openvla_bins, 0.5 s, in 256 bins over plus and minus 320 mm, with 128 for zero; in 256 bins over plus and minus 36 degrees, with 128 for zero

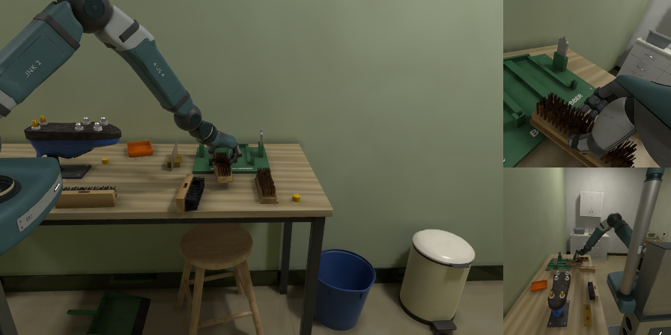R -92 -24 1170, -11 68 72, 95 -15 28, 36, tips 15 19 124, 21 71 125, 4 69 125. Base. Camera 522, 2 -91 -40

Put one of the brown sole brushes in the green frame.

136 129 115 128 138 133 56 128 128 128 128 128 128 128 128 128 128 128 128
